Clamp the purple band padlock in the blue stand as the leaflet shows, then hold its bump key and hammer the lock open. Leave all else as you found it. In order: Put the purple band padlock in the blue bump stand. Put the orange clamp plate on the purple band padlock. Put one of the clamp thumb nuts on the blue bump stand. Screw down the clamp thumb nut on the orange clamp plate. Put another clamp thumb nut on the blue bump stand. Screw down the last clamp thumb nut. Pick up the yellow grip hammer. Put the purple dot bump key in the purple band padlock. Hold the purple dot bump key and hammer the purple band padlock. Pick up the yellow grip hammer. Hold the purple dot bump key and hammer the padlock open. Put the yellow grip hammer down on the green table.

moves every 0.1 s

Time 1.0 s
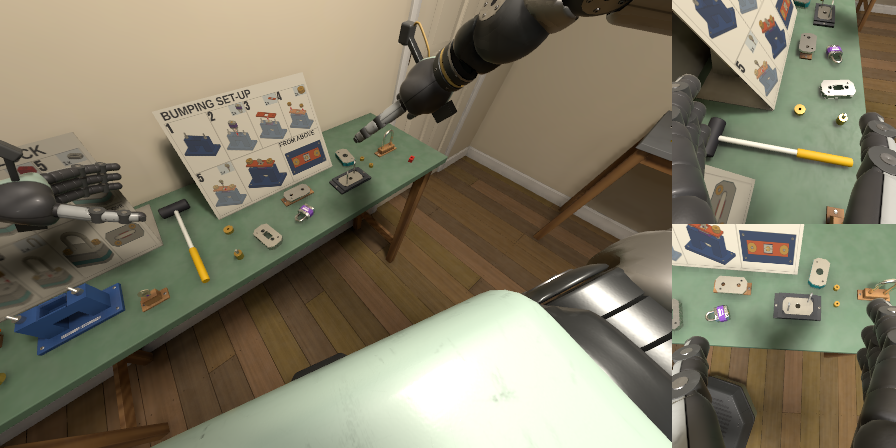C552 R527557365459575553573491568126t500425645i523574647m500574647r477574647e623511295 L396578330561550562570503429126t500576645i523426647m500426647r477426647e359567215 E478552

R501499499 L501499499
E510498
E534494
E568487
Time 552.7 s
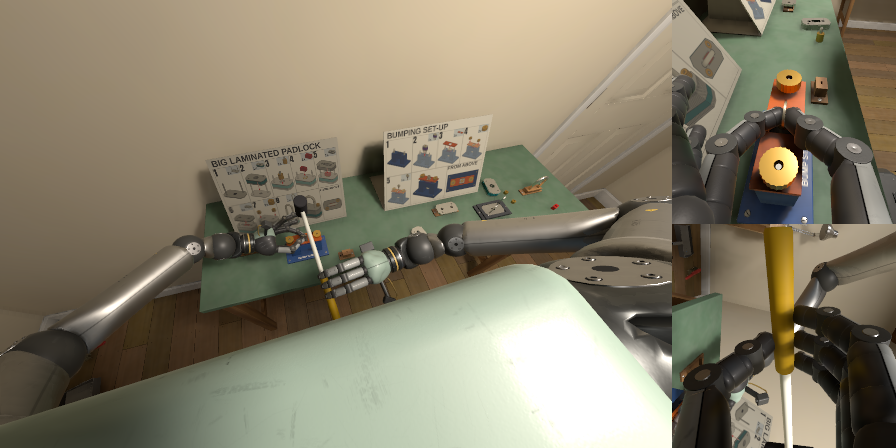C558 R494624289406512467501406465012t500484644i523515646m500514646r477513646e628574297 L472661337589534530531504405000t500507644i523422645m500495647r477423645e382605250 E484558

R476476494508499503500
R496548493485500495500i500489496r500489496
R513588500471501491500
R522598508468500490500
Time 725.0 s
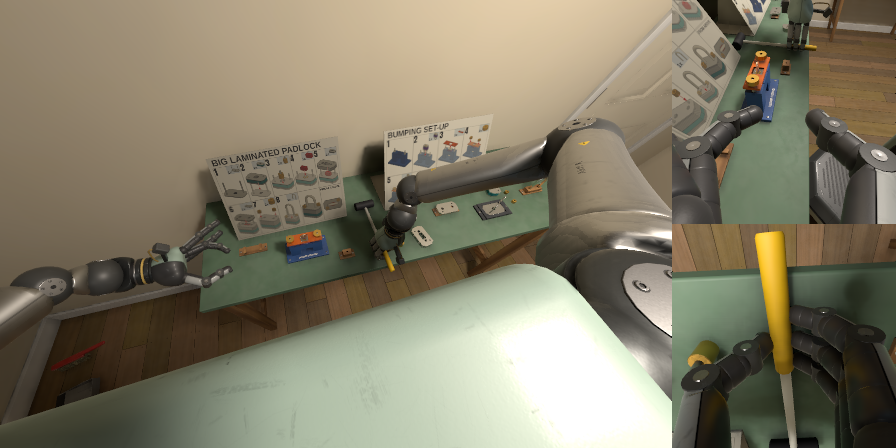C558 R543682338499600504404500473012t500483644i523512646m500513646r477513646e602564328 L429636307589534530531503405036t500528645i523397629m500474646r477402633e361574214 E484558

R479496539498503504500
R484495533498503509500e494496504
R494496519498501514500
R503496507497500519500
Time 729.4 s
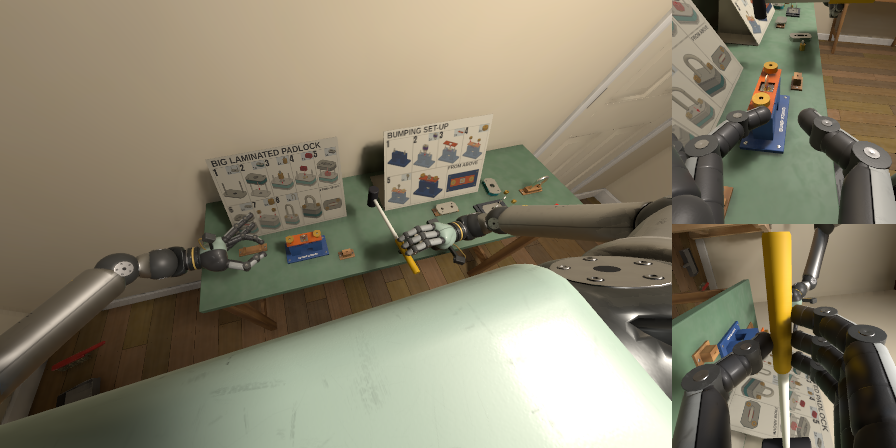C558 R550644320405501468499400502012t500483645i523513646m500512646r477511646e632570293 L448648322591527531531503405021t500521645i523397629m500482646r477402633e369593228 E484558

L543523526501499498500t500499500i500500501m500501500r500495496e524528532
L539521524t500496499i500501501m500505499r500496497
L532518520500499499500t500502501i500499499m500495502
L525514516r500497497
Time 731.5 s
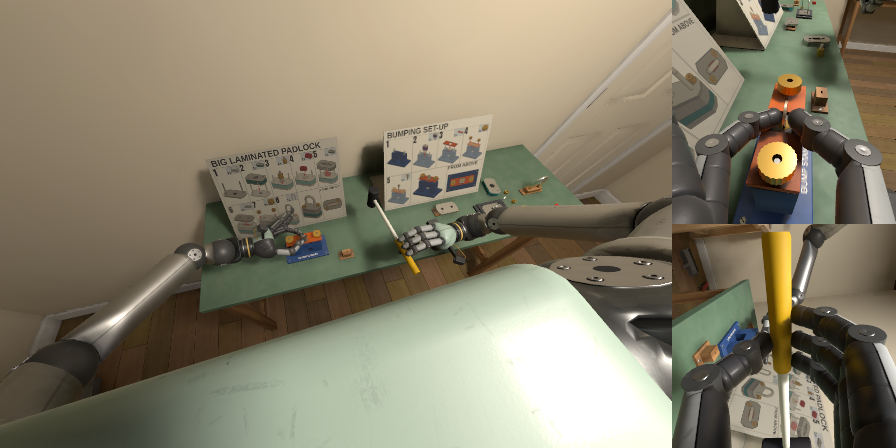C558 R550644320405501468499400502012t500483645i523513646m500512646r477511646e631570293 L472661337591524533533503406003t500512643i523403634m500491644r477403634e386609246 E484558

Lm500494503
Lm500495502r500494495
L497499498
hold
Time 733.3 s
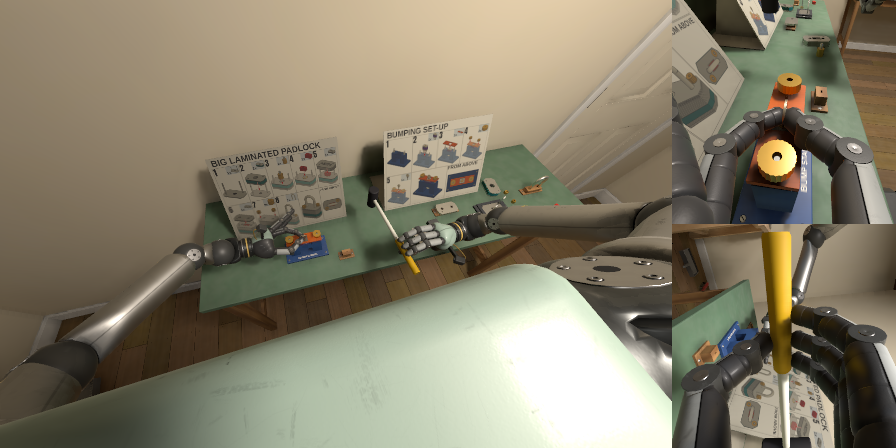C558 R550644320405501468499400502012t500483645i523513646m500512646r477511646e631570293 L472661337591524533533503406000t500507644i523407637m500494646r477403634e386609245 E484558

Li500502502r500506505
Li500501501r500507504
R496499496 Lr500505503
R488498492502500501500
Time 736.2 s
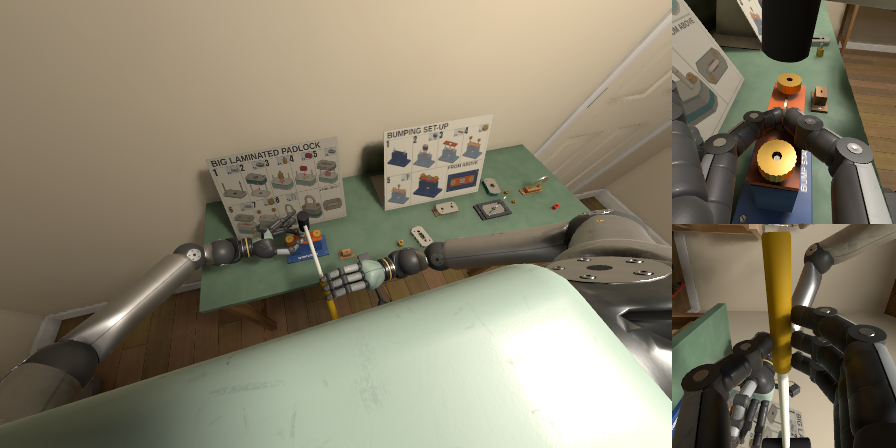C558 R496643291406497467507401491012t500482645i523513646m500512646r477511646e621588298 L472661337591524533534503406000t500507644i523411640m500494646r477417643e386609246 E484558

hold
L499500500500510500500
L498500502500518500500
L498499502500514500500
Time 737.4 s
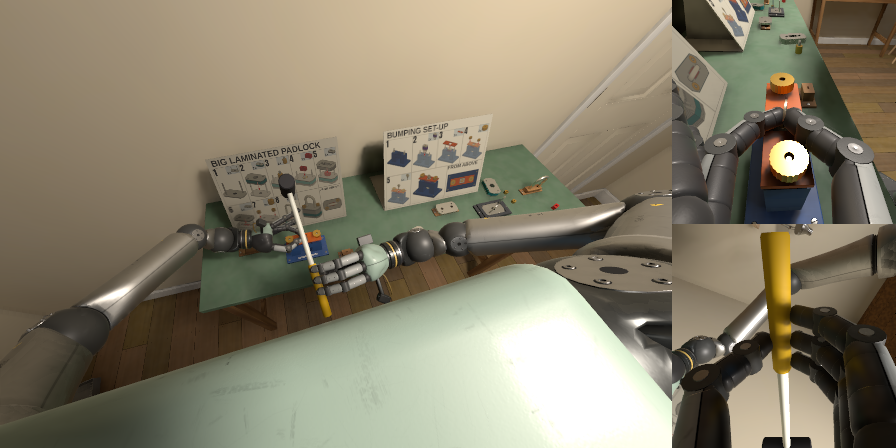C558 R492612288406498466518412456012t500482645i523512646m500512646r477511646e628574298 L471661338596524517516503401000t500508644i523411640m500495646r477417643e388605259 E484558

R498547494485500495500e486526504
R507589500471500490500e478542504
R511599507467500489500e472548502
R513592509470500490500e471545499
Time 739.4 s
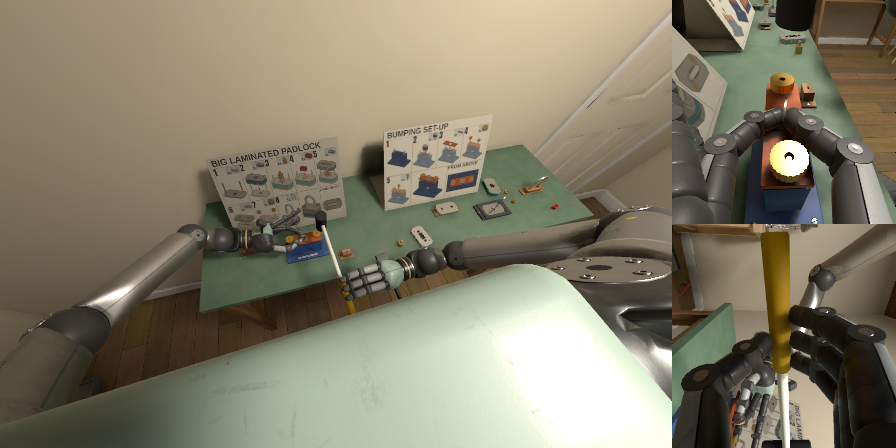C558 R511643291406498467505401489012t500482645i523512646m500512646r477510646e626580295 L472661337596524517516503401000t500508644i523411640m500495646r477417643e388605258 E484558

R541504517499499500500
R541508522
R540509524499499500500
R539510525498499500500
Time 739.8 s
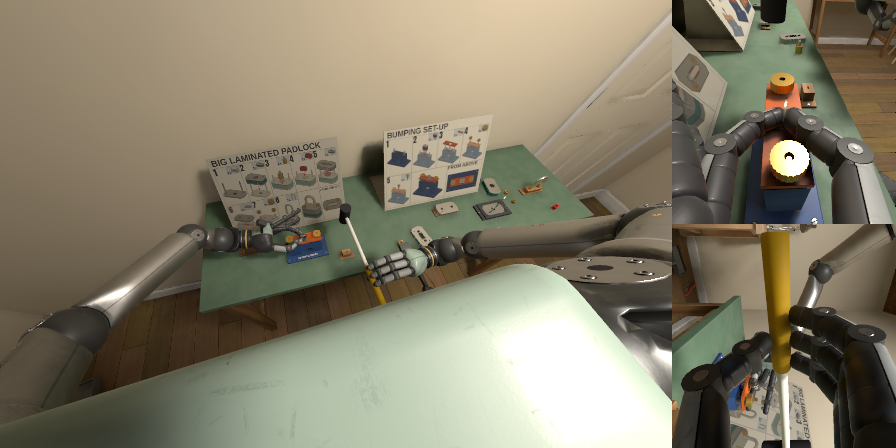C558 R529647302406498466505400492012t500482645i523512646m500512646r477510646e630575293 L471661337596524517516503401000t500508644i523411640m500495646r477417643e388605258 E484558

R539510525498499499500
R539510525499499499500
R539510526499499500500
R535510529498500500500
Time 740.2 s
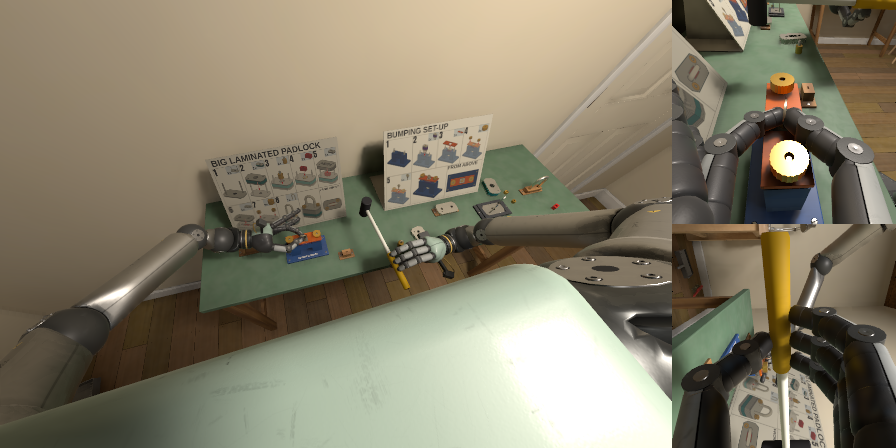C558 R547652314406498465504400495012t500482645i523512646m500512646r477510646e629575295 L471661337596524517516503401000t500508644i523411640m500495646r477417643e388605258 E484558

R529510533497500499500
R515510538496501498500
R501509545496502499500
R493509547495503499500
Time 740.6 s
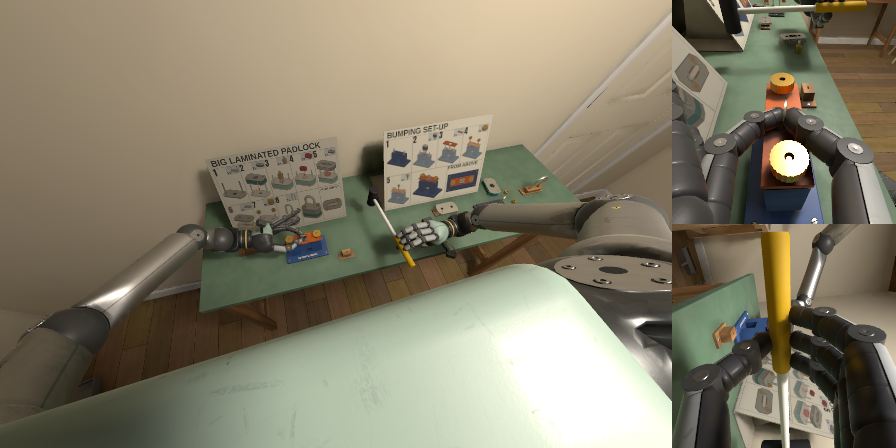C558 R552656332406497467502400502012t500482645i523512646m500512646r477510646e622581301 L471661337596524517516503401000t500508644i523411640m500495646r477417643e388605258 E484558

R490509547495504498500
R490509546495504497500e469524519
R490510543496503496500e466521520
R489514531500501491500e474509518
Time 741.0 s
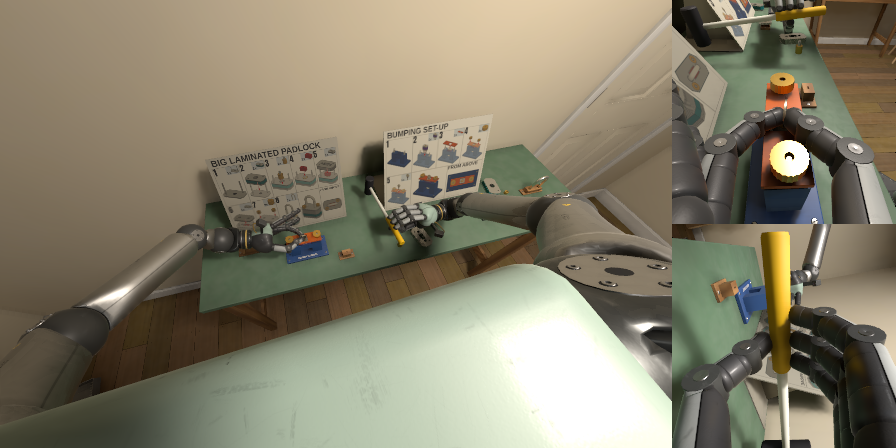C558 R549661351404500471497400509012t500482645i523512646m500512646r477510646e609590309 L471662337596524517516503401000t500508644i523411640m500495646r477417643e388605258 E484558

R489518518504500485500e487495516
R491517506508500483500t500522490i500488495
R492513499510499483500
R492511496511499482500
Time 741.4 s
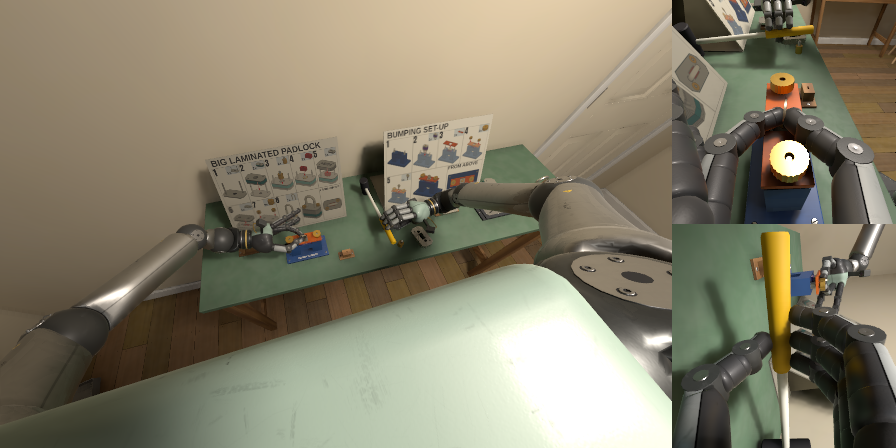C558 R545669354408527471472404498012t500482645i523512646m500512646r477510646e608584314 L472661337596524517516503401000t500508644i523411640m500495646r477417643e388605258 E484558

R492510496512499482500
R492508496512499483500
R492507496511499483500
R492506496510499482500
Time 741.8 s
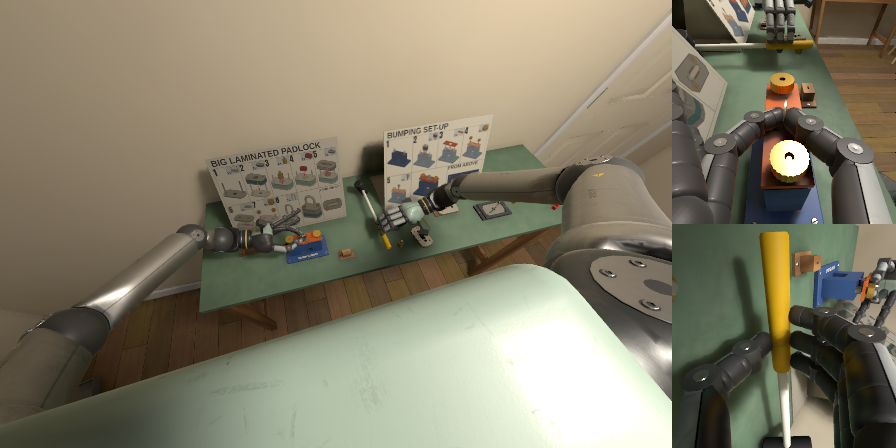C558 R543674353419554477449416483012t500482645i523512645m500512646r477511646e614573315 L472661337596524517516503401000t500508644i523411640m500495646r477417643e388605258 E484558

R492505496509500481500
R491504496509500481500e502482504
R492504496509500481500e499485506
R491503497507501481500e496488507
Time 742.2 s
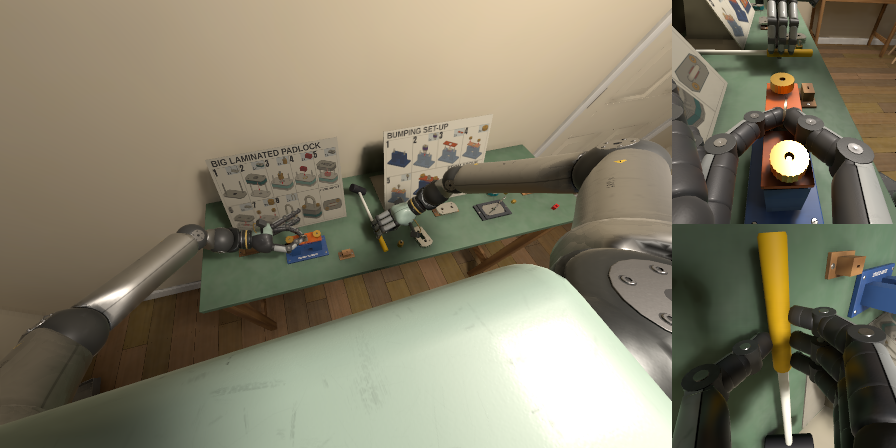C558 R540677352438577485427436474012t500482645i523512645m500512646r477511646e615566316 L472662337596524517516503401000t500508644i523411640m500495646r477417643e388605258 E484558

R491503497506501481500e492492510
R491502497506501481500e487493514
R491502497505501481500e483494516
R492501497504501482500
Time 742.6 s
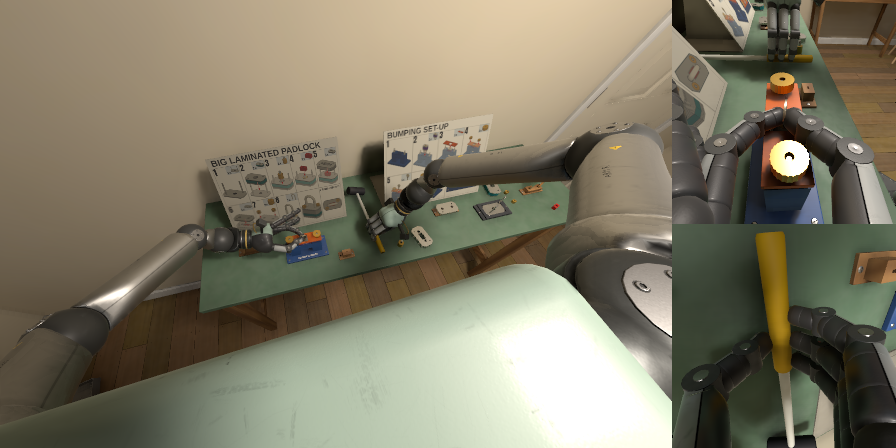C558 R537679351462592492412461471012t500482645i523511645m500512646r477511646e611562321 L472661337596524517516503401000t500508644i523411640m500495646r477417643e388605258 E484558

R493501497504501483500
R494500497503501485500i500490496
R495500498502501487500
R496500498501501489500
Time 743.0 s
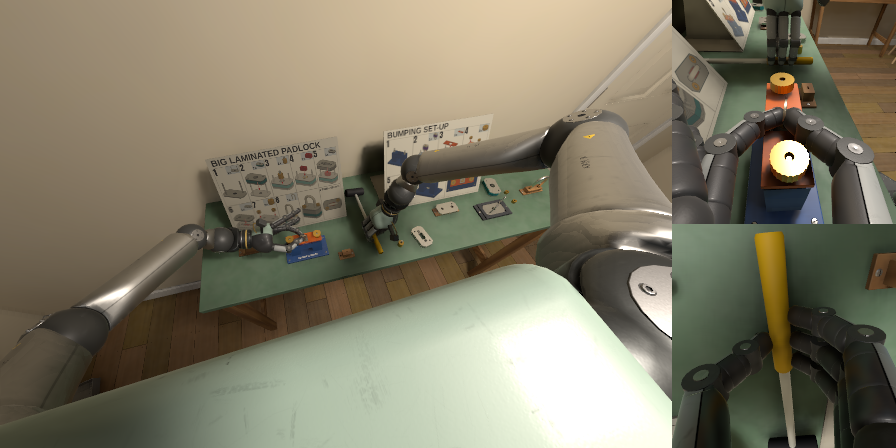C558 R535679351482598497406482471012t500482645i523511645m500512646r477512646e602561328 L472661337596524517516503401000t500508644i523411640m500495646r477417643e388605258 E484558

R496500498501500490500
R497500498501500492500
R498499499501500494500
hold
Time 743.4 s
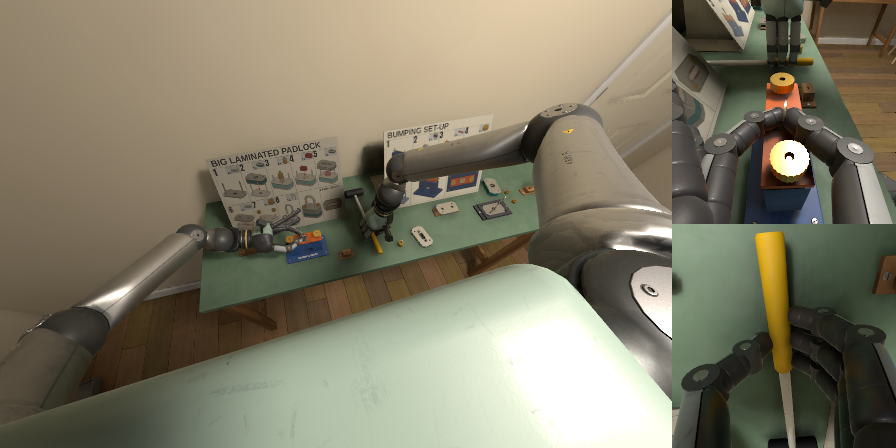C558 R535679351493600498405493471011t500482645i523512645m500512646r477512646e595561331 L472661337596523517516503401000t500508644i523411640m500495646r477417643e388605258 E484558

hold
hold
R499501499501502499500
R498503499502503499500
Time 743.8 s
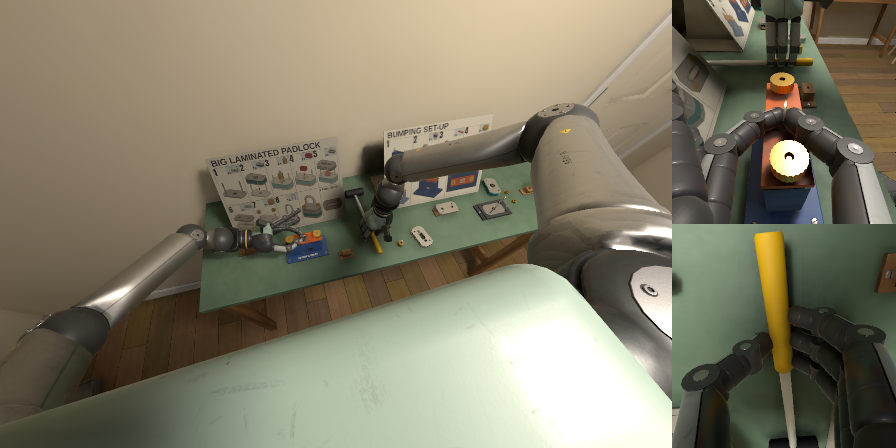C558 R534680351494600499404494473011t500482645i523512645m500512646r477512646e594561332 L472661337596524517516503401000t500508644i523411640m500495646r477417643e388605258 E484558

R499503498502503499500r500487495
R500502498502503499500
R500501499
R499500499501501500500
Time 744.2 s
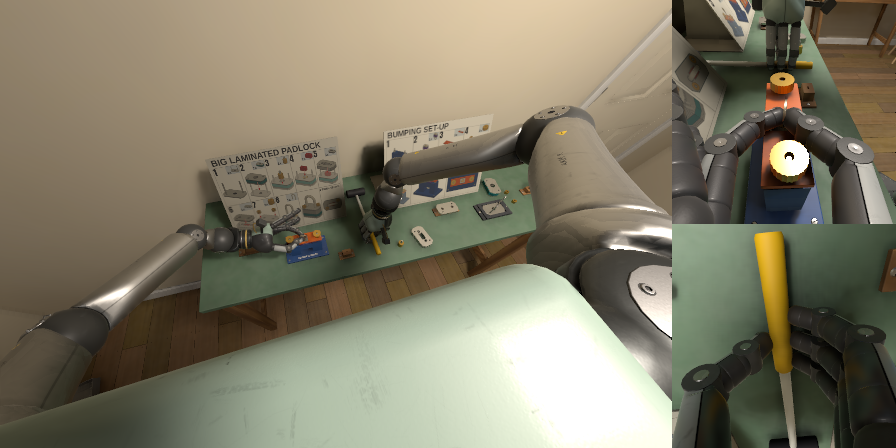C558 R534681351495600502403495475011t500482645i523512645m500512646r477512646e594562332 L472661337596524517516503401000t500508644i523411640m500495646r477417643e388605258 E484558

hold
hold
Rt500517493i500493498m500492497r500490496
Rt500506498i500497499m500497499r500497499
Rt500499500i500501500m500501500r500501500
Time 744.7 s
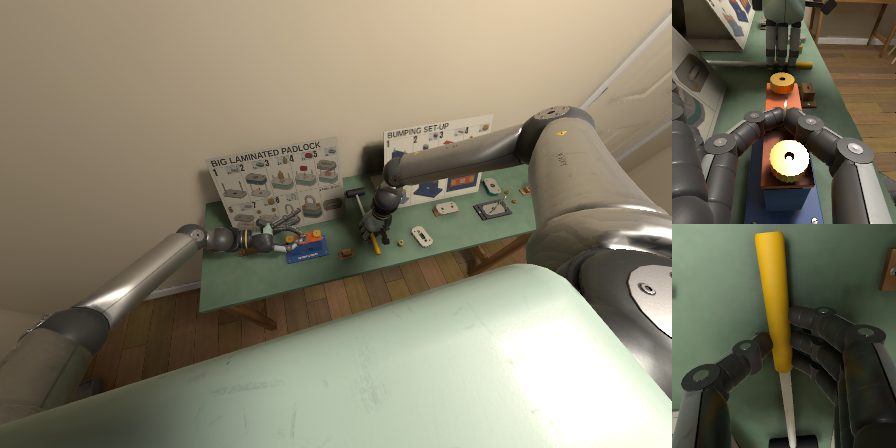C558 R534681351495600502403495476012t500482645i523512646m500512646r477512647e594562332 L472661337596524517516503401000t500508644i523411640m500495646r477417643e388605258 E484558

hold
Rt500499500m500501500
R500499499i500501500r500501500
Rt500497500i500503500m500503500r500503500
Rt500493500i500507500m500508500r500509500
Rt500493500i500509501m500509500r500509500
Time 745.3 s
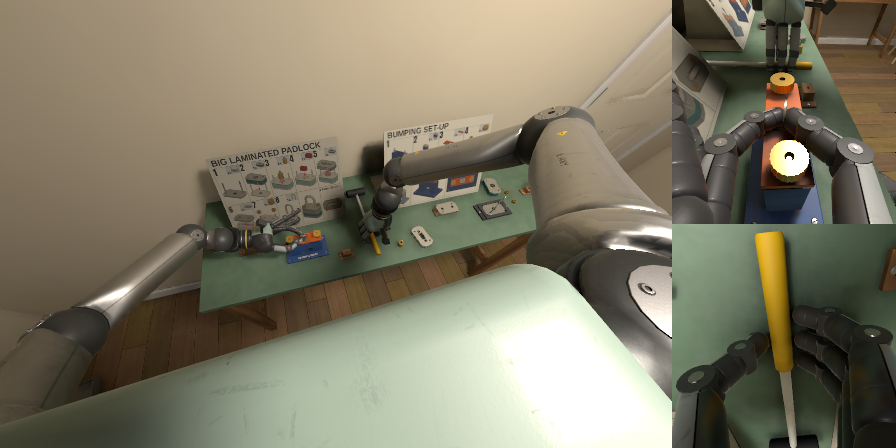C558 R534681351495600502403495476024t500476645i523518646m500518646r477519647e594562332 L472661337596524517516503401000t500508644i523411640m500495646r477417643e388605258 E484558

Rt500496500
Rt500499500m500504500
Ri500502500
hold
Ri500501500
hold
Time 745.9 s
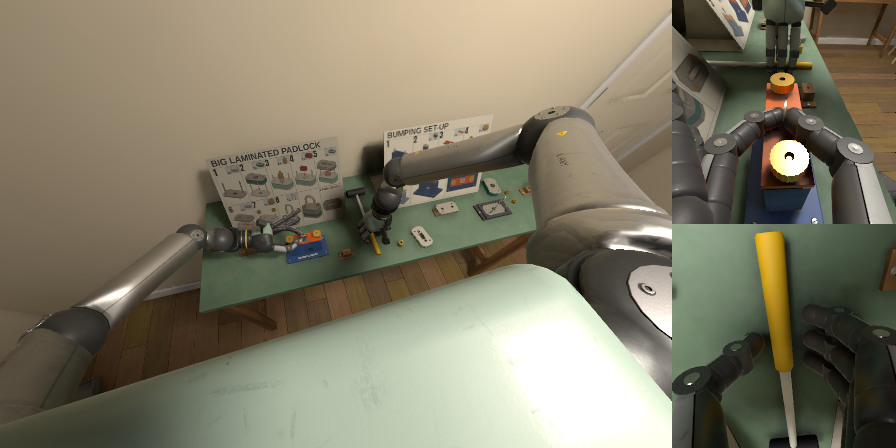C558 R534681351495600502403495476032t500474645i523523647m500524647r477524647e594562332 L472661337596524517516503401000t500508644i523411640m500495646r477417643e388605258 E484558

R500494499
R500489499
R500491499
R499496498
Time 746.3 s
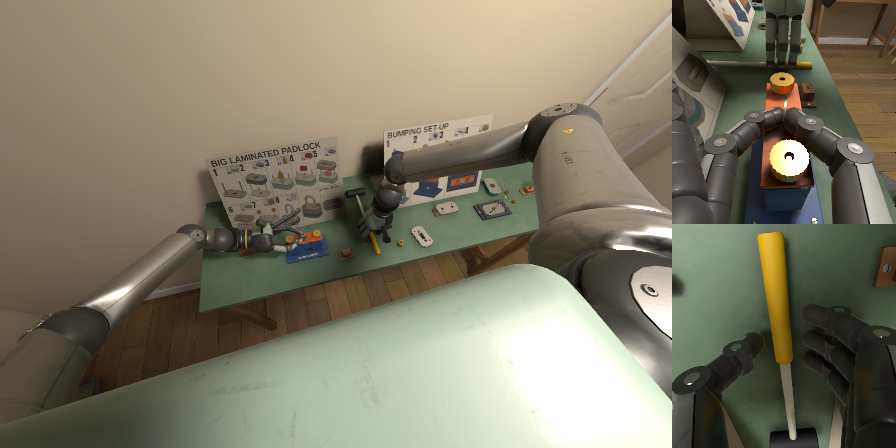C558 R534678351495600502403495476032t500474645i523523647m500524647r477524647e595561332 L472661337596524517516503401000t500508644i523411640m500495646r477417643e388605258 E484558

hold
hold
R500502500501500498500t500503500i500498500m500498500r500498500
R501506500502499497500t500503499i500499500m500499500
R501509499502499497500t500507498i500497499m500497499r500496499
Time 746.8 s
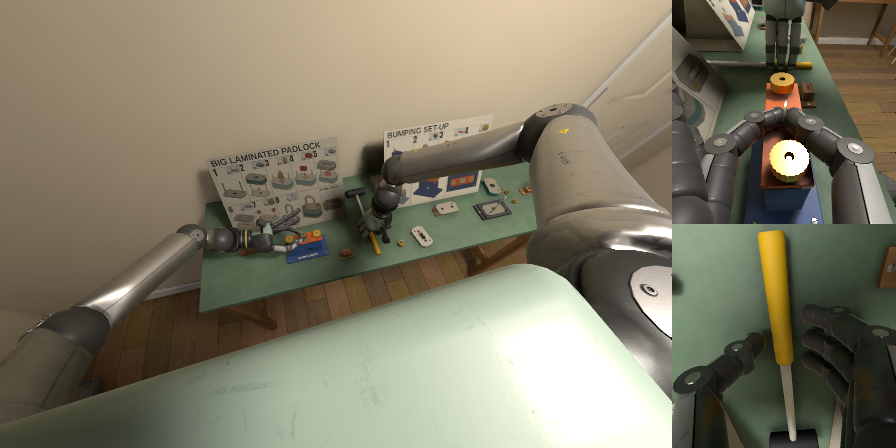C558 R534680351497600503403498475029t500475645i523522647m500523646r477522647e593561332 L472661337596524517516503401000t500508644i523411640m500495646r477417643e388605258 E484558

R500509499t500501500i500499500m500499500r500499500
R500506499501500499500
hold
hold
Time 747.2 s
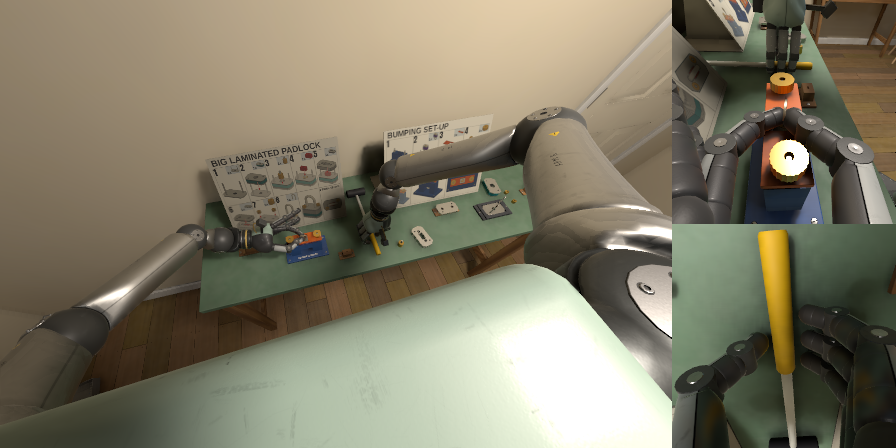C558 R535682351499600505403500475026t500478645i523521646m500522646r477521647e592563333 L472661337596523517516503401000t500508644i523411640m500495646r477417643e388605258 E484558

Rt500501500i500500501m500499500r500498500
Rt500504500i500496501m500495500r500495500
Rr500495500
Rt500505500m500495500r500495500
Rt500504500i500495500m500495500r500495500
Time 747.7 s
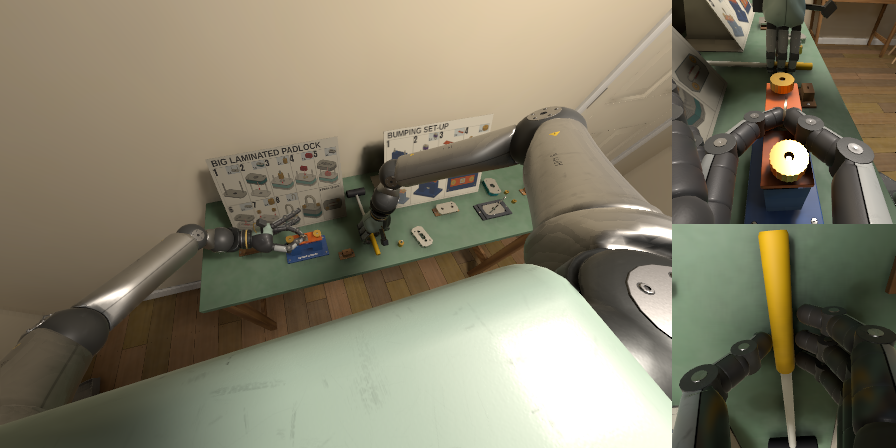C558 R534682351498600504403499475017t500481645i523520647m500517646r477516647e592563333 L472661337596523517516503401000t500508644i523411640m500495646r477417643e388605258 E484558

Rt500505500i500495500m500495500r500495500
Rt500499500i500495500m500495500r500499500
Rt500499500i500495500m500501500
Ri500495500
Ri500495500
Ri500495500
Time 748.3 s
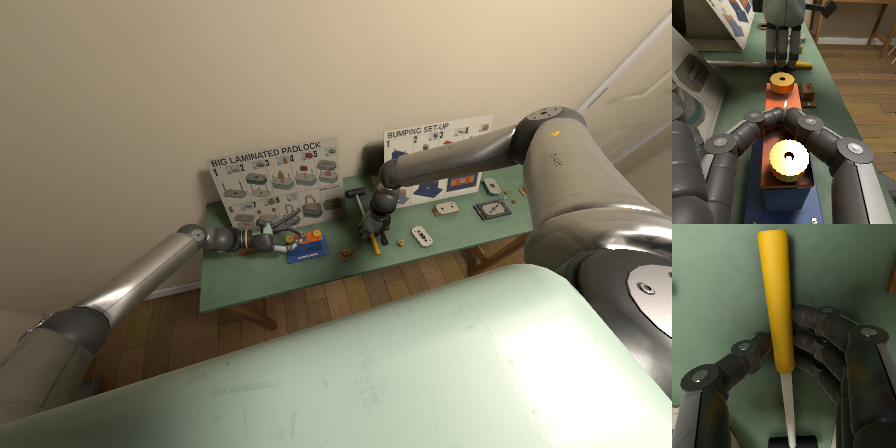C558 R534682351498600504403499475017t500481645i523515647m500516647r477515647e592563333 L472661337596523517516503401000t500508644i523411640m500495646r477417643e388605258 E484558

Rt500504499i500498499m500497499r500497499
Rt500513495i500494498m500493498r500492497
Rt500521491i500489496m500489496r500488496
Rt500522489i500488495m500488495r500487494
Ri500487496r500487495
R501501499t500521490
Ri500488496
Rr500487495
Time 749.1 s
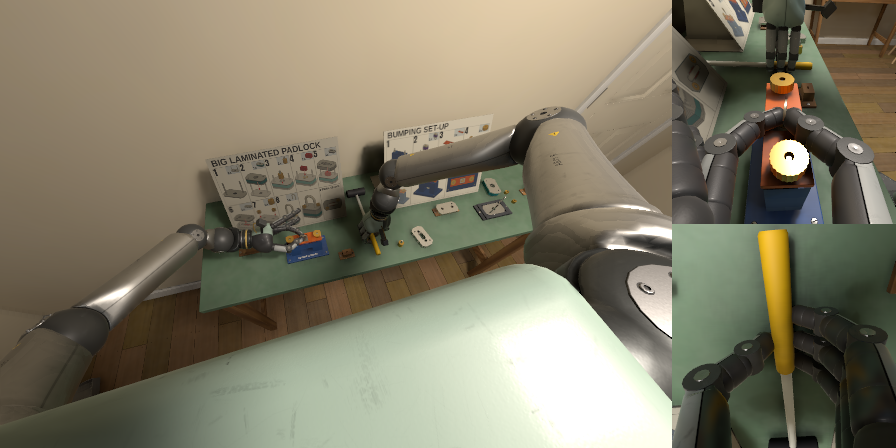C558 R535682351498600504403500475012t500484644i523514646m500514646r477514647e592563333 L472661337596523517516503401000t500508644i523411640m500495646r477417643e388605258 E484558

Lt500480488i500501500m500531480
hold
R501501499500500500500
R502499500499500503500
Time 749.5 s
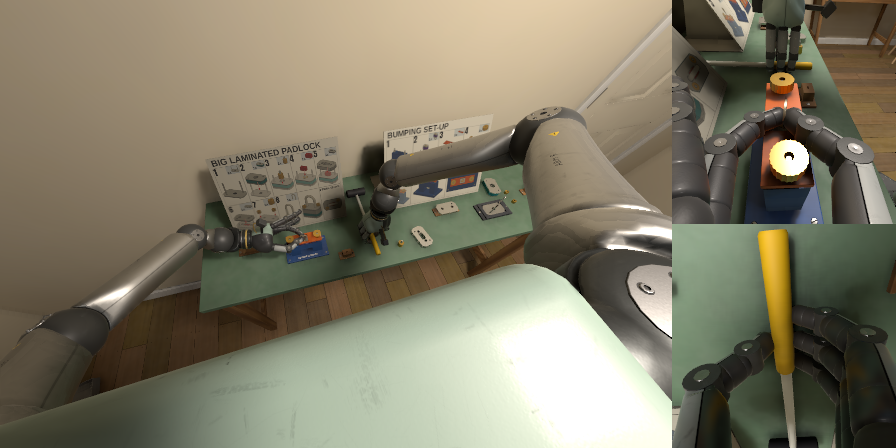C558 R535682351498600504403499475012t500484644i523514646m500514646r477514647e592563333 L472661337596523517516503401000t500508644i523416643m500495646r477417643e388605258 E484558

R503496500498500506500
R504495500498500510500e519496491
R504496500498500513500
R505496501498500516500
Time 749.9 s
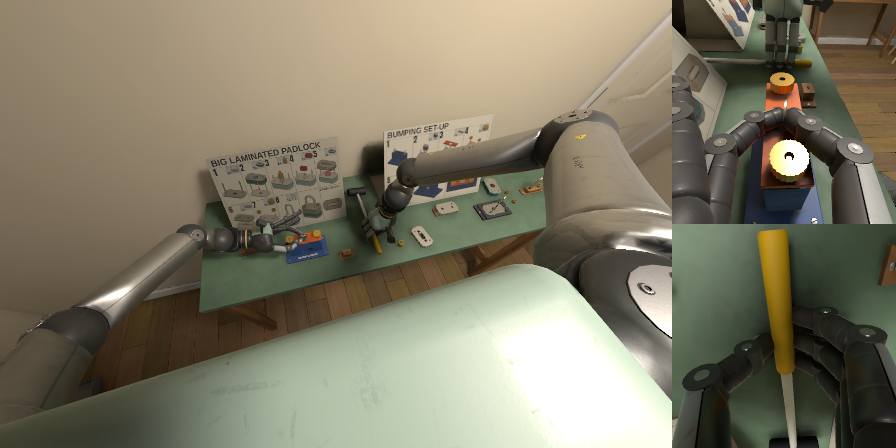C558 R536681352482598500405482475012t500484644i523514646m500514646r477514647e600562329 L472661337596524517516503401000t500508644i523417644m500495646r477417643e388605258 E484558

R506496500497500518500
R506496501497500519500
R506496501496499519500
R506496501496499519500
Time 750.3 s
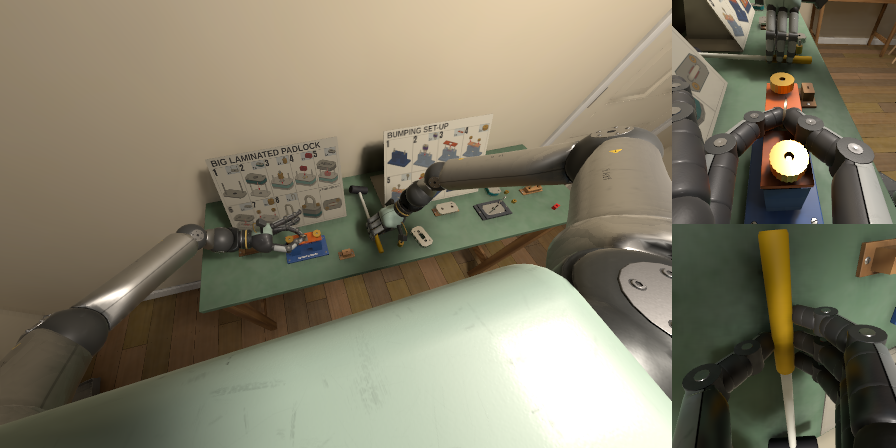C558 R538679352455589494414455476012t500484644i523514646m500514646r477514647e612563320 L471661337596524517516503401000t500508644i523417644m500495646r477417643e388605258 E484558

R506496501496499520500
R507495501495499519500
R507494501494500519500
R506493501493500519500
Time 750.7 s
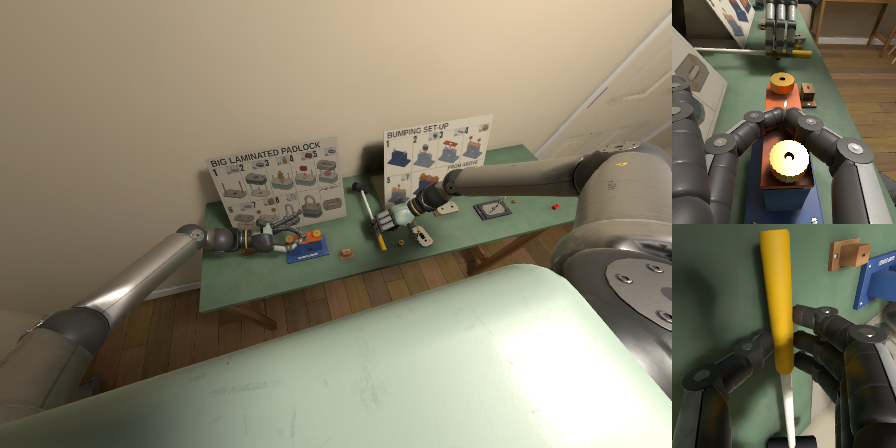C558 R540677353432572487430431481012t500484644i523514646m500514646r477513647e616566315 L472661337596524517516503401000t500508644i523417644m500495646r477417643e388605258 E484558

R507493501492500518500
R506492501492500518500
R506492501492500518500
R506491500491501517500
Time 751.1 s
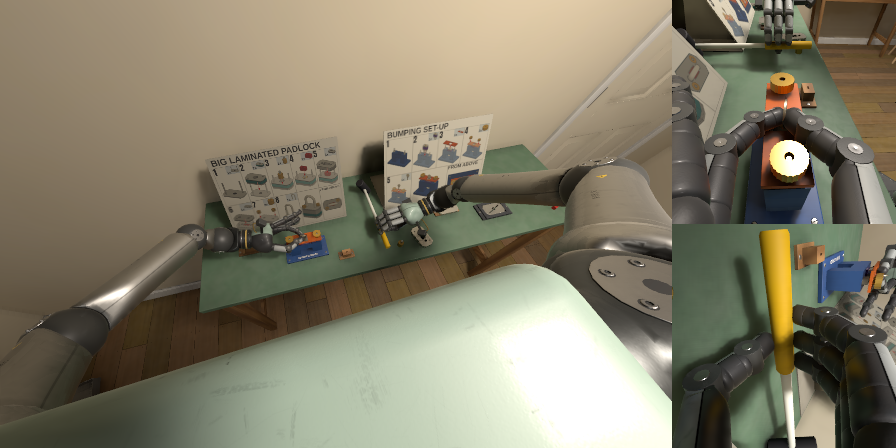C558 R543674354416549479451413491012t500484644i523514646m500514646r477513647e615573314 L472661337596524517516503401000t500508644i523417644m500495646r477417643e388605258 E484558

R505489500490501517500
R505488501490501517500
R505488501490502516500
R505486501490502517500
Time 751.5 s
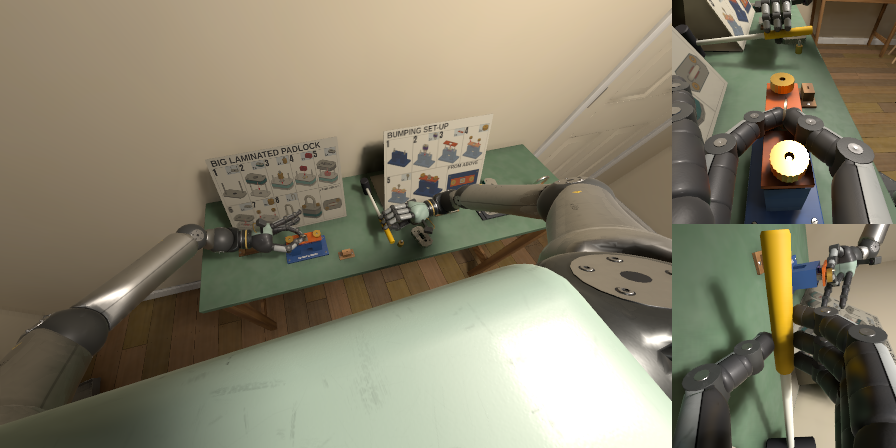C558 R545668355406524476474404506012t500484644i523514646m500514646r477513646e611583312 L472661337596524517516503401000t500508644i523417644m500495646r477417643e388605258 E484558

R505483498491502517500
R505478488495501516500
R505474477498500514500i500486495
R504474466502499509500
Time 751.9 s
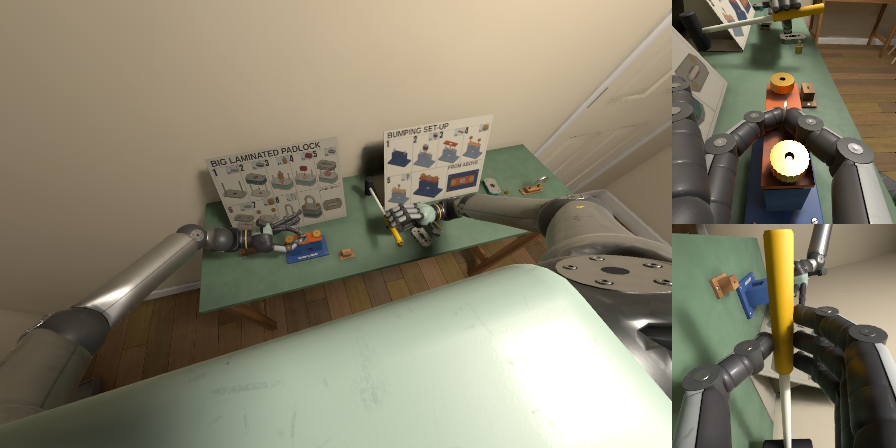C558 R548659348403501475496401514012t500484644i523514647m500514646r477513646e613589307 L472661337596524517516503401000t500508644i523417644m500495646r477417643e388605258 E484558

R503477460505498504500
R502479460506498502500
R502482463506497502500
R502484466505497502500
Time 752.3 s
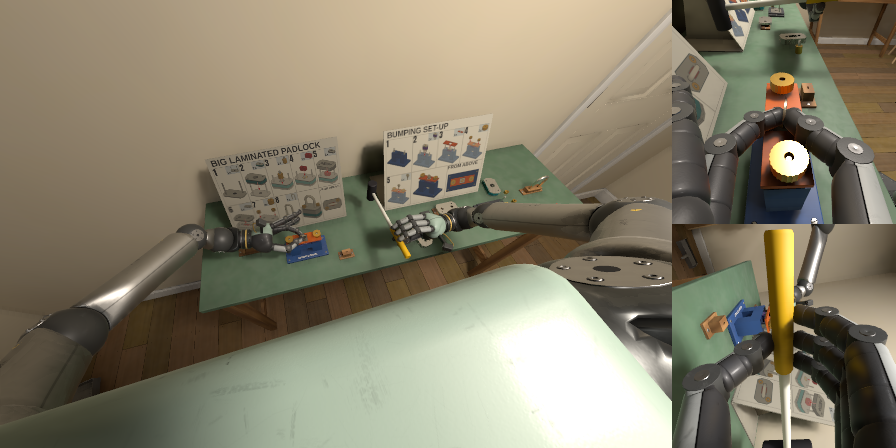C558 R549650332404500472498400506012t500484644i523514647m500514646r477513646e625579298 L471661337596524517516503401000t500508644i523417644m500495646r477417643e388605258 E484558

R501486471504498501500
R501487474504498501500
R501489478503498501500
R500491482502498501500
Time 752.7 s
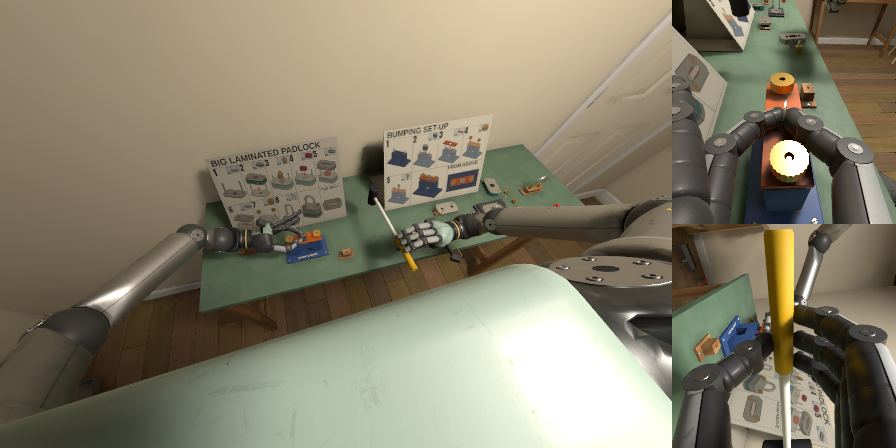C558 R550646322405500470499400502012t500484644i523514647m500514646r477513646e630572294 L471661337596524517516503401000t500508644i523417644m500495646r477417643e388605258 E484558

R500494487502499501500
R500496492
hold
hold
hold
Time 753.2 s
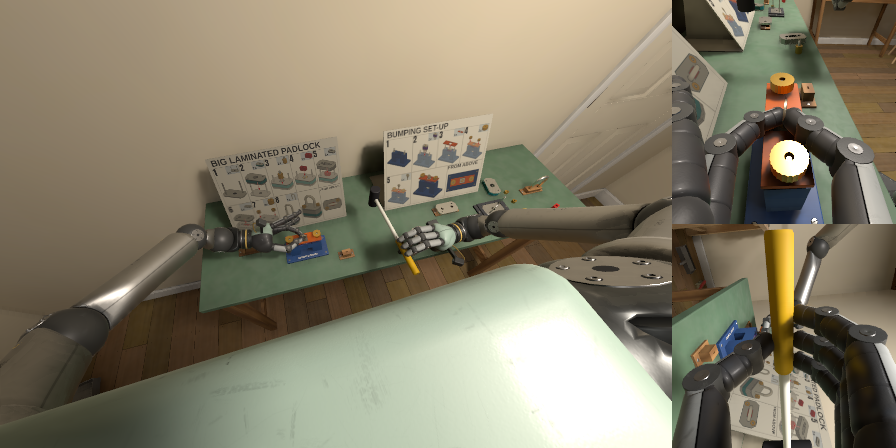C558 R550645320405500469500400501012t500484644i523515647m500514646r477513646e631570293 L471661337596524517516503401000t500508644i523417644m500495646r477417643e388605258 E484558

R491498493502499500500
R481498488503499500500
R473497484503500501500t500520491i500485494r500489496e498500503
R469497480503500501500
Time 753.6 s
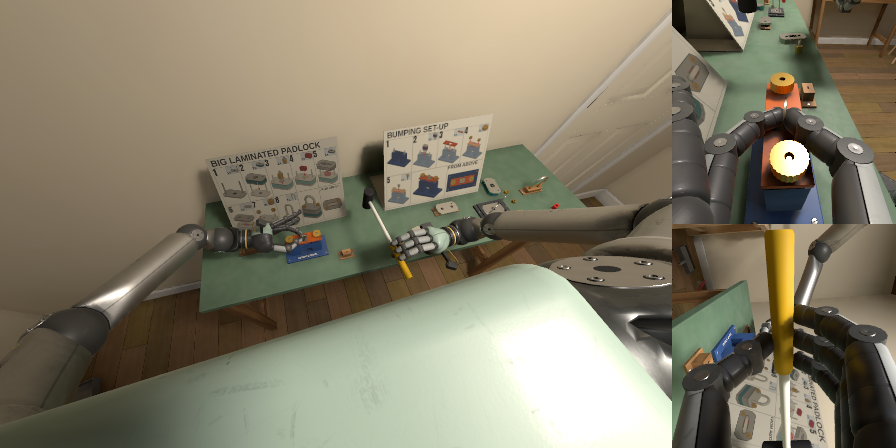C558 R543644316405500469500400498012t500484644i523515647m500514646r477512646e631570293 L471661337596524517516503401000t500508644i523417644m500495646r477417643e388605258 E484558

R462496476503499501500
R459496474503499502500
R457496473503499502500
R457496472504499502500
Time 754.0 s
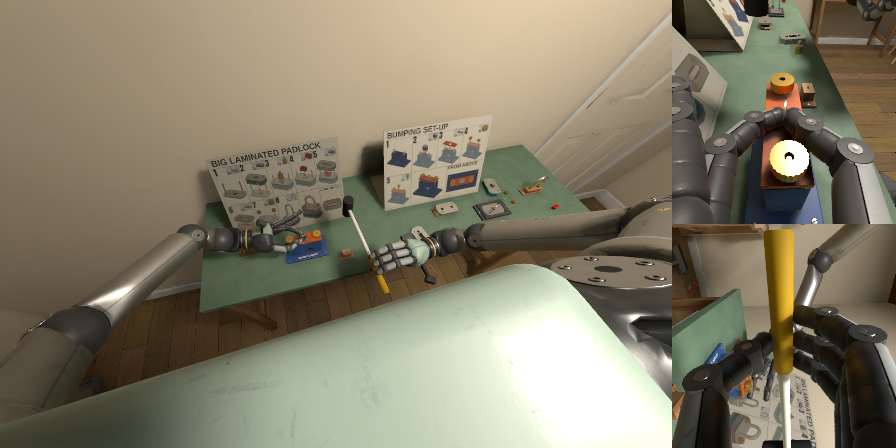C558 R526643305406499467503400495012t500484644i523514647m500514646r477512646e629573294 L471662337596524517516503401000t500508644i523417644m500495646r477417643e388605258 E484558

R459495473503499502500
R461495475503499502500
R464497479503500502500
R467500483
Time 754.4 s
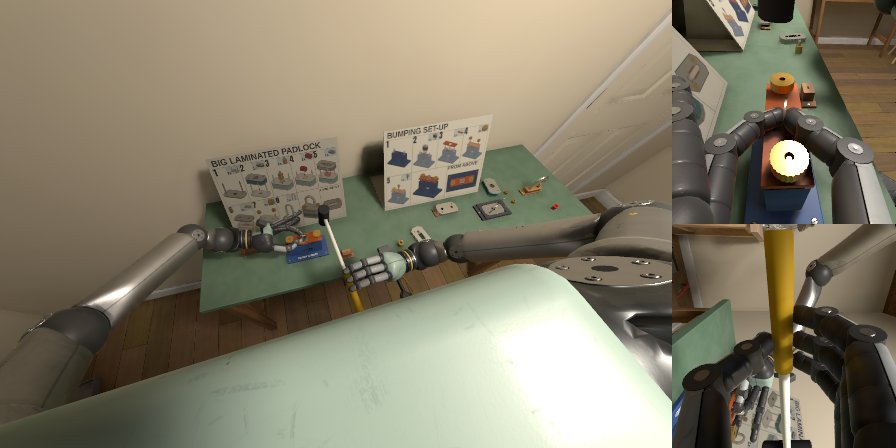C558 R509642295406497466506401491012t500484644i523514647m500514646r477512646e626580297 L472662337596524517516503401000t500508644i523417644m500495646r477417643e388605259 E484558

R471502488
R474503492
R479504494e488512509
R485503495
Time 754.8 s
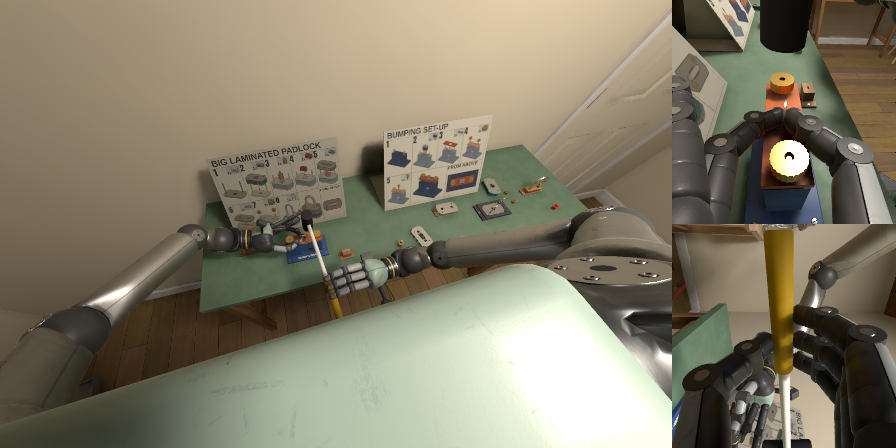C558 R498643291406497466507401491012t500484644i523514647m500514646r477512646e621586299 L472661337596524517516503401000t500508644i523417644m500495646r477417643e388605258 E484558

R492500497
hold
hold
R504475494509499504500
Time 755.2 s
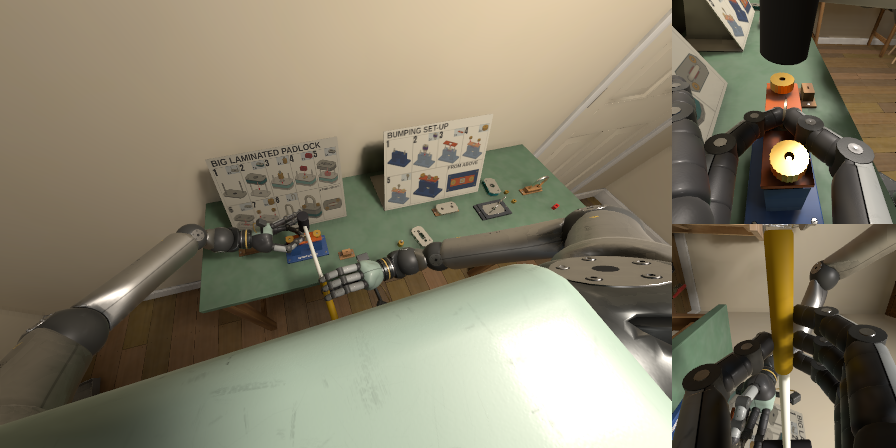C558 R496644291406497466506401491012t500484644i523514647m500514646r477512646e620587300 L472661337596524517516503401000t500508644i523417644m500495646r477417643e388605258 E484558

R505448490518499507500
R491424492525500510500i500485493m500489496r500491496
R477419495527500510500
R482477495508499503500
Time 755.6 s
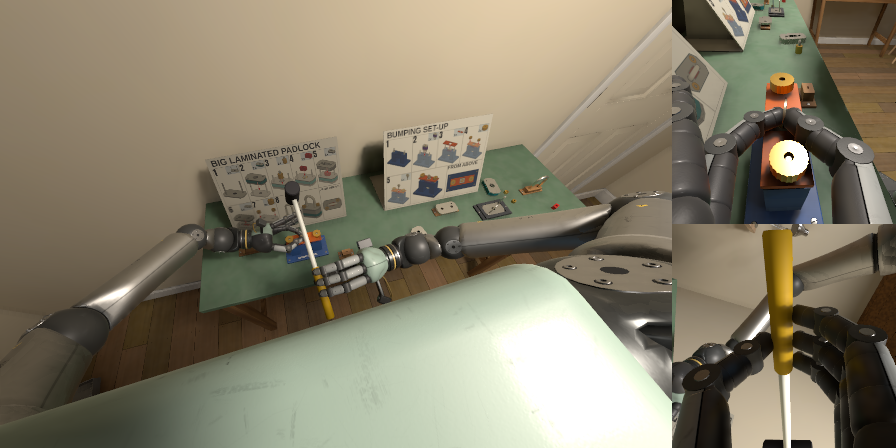C558 R492615288407497464519411459012t500483645i523513646m500513646r477512646e626575299 L471661338596524517516503401000t500508644i523417644m500494646r477417643e388605259 E484558

R497550495484499495500e483527507
R508588502472500491500i500488495r500488495e477540504
R515598508468500489500e474545499
R518595510469500489500e472545495
